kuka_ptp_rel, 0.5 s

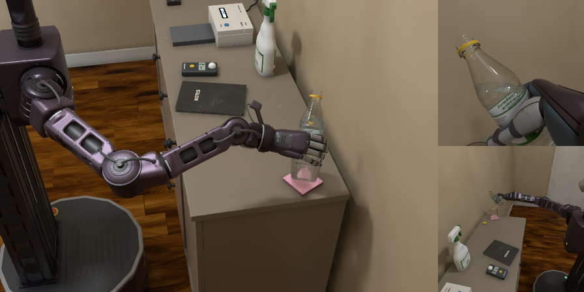R joints 72 56 -58 75 30 -38 85, 705 -383 174, 73 23 -64, 61 -65 45, 53, tips 18 -1 106, 19 64 104, 2 64 102, -13 63 103, -33 67 93. Torso joints 521. Camera 312 -1272 1033, 13 73 -67, 98 -18 0

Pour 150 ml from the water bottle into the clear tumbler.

PTP_REL {A1 -2.93, A2 1.70, A3 -6.79, A4 -11.08, A5 -1.69, A6 13.42, A7 -8.60}
GRIP(38.1)
